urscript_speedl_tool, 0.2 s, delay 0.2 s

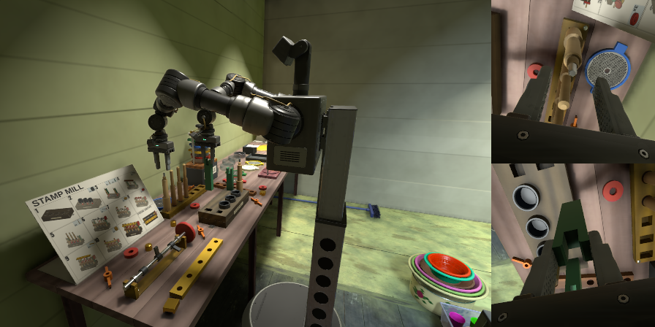R -176 318 1088, 0 100 1, -94 -1 35, 33. L -379 338 1046, 1 100 0, -94 1 35, 45. Base. Camera 591, 0 29 96, 100 -1 0

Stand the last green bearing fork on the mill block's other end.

speedl(in_tool([0.128, -0.054, 0.105, 0.00, 0.00, 0.00]), a=5) # right
rq_move(206) # right
speedl(in_tool([0.002, 0.000, 0.000, 0.00, 0.00, 0.00]), a=5) # left
rq_move(151) # left
set_base([0.000, 0.000, 0.00])
